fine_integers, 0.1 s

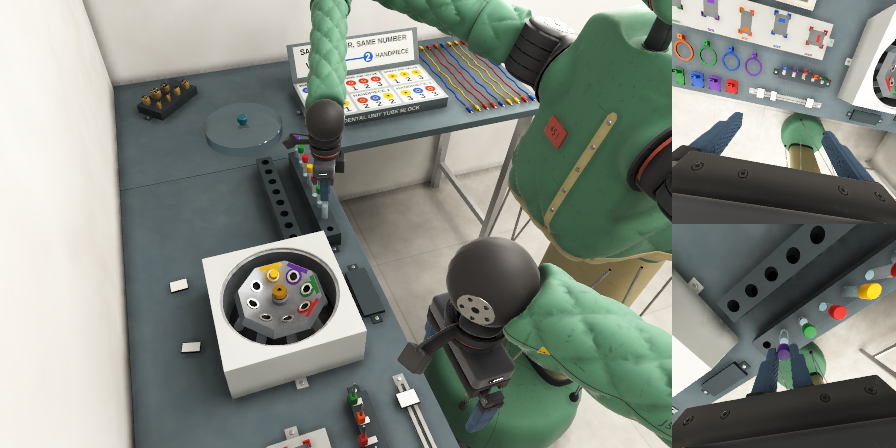R 592 -234 129, 0 0 -100, -38 -93 0, 17. L 609 377 350, 0 0 -100, 0 -100 0, 110. Base. Camera 853 607 947, -23 -65 -73, -95 31 2
59161,-23369,12886,-30803,6004,48,1701,60933,37672,34982,31404,5,-33,11000,0,0,0

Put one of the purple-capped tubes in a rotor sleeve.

59264,-23298,16975,-30802,6005,31,1396,60905,37690,35004,31415,5,-30,11000,0,1,-3
